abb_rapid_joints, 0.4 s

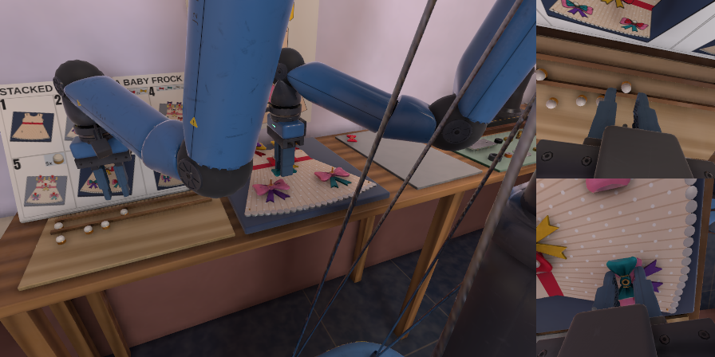R joints -45 8 102 0 -110 137, 360 66 69, 0 0 -100, -100 3 0, 22. L joints 32 9 99 0 -108 -34, 423 430 61, 0 -1 -100, -4 -100 1, 24. Torso joints 747. Base. Camera -182 334 389, 80 -33 -50, -39 -92 -1
T_ROB_R: MoveAbsJ [-45.2,7.9,102.2,-0.2,-110.1,136.9], vmax, fine, tool0;
T_ROB_R: g_MoveTo 21.6;
T_ROB_L: MoveAbsJ [32.2,8.9,99.4,0.3,-108.5,-34.1], vmax, fine, tool0;
T_ROB_L: g_MoveTo 23.7;
Set_torso [747.4];
Set_base [0.0,0.0,0.0];

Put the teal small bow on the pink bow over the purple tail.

T_ROB_R: MoveAbsJ [-47.4,10.4,98.2,-0.2,-108.6,139.0], vmax, fine, tool0;
T_ROB_R: g_MoveTo 0.3;
Set_base [0.1,-0.1,0.0];
